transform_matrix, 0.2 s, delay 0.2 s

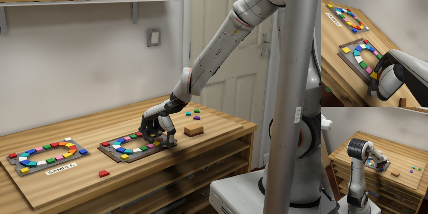R 492 227 14, 0 0 -100, 86 52 -1, 16, tips 24 40 154, 24 92 157, 9 62 104, -14 58 91, -31 56 82. Base. Camera -536 608 550, 88 -34 -33, -36 -93 -1
matrix: -0.517 0.856 -0.004 0.492 0.856 0.517 -0.003 0.227 0.000 -0.005 -1.000 0.014; gripper: 0.016; thumb: 0.024 0.040 0.154; index: 0.024 0.092 0.157; middle: 0.009 0.062 0.104; ring: -0.014 0.058 0.091; little: -0.031 0.056 0.082
base: 0.000 0.000 0.000

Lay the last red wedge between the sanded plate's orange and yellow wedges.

matrix: -0.514 0.858 -0.004 0.489 0.858 0.514 -0.003 0.233 -0.001 -0.005 -1.000 0.033; gripper: 0.015; middle: 0.009 0.062 0.105; ring: -0.015 0.057 0.093; little: -0.031 0.056 0.084
